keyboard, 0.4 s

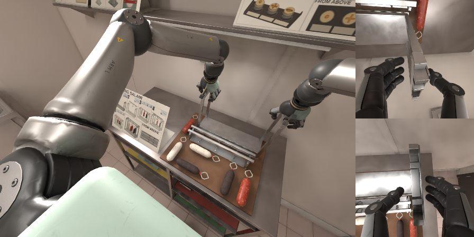R 481 446 420, 29 90 32, 84 -8 -54, 46, tips 0 -33 145, 23 31 146, 0 31 146, -23 31 146. L 164 450 624, 9 89 45, -82 -19 54, 46, tips 0 33 145, 23 -31 147, 0 -31 147, -23 -31 147. Base. Camera 1589, 0 72 69, 100 0 0

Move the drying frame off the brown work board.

R> d3 f15 w5 L> d4 f16 w5
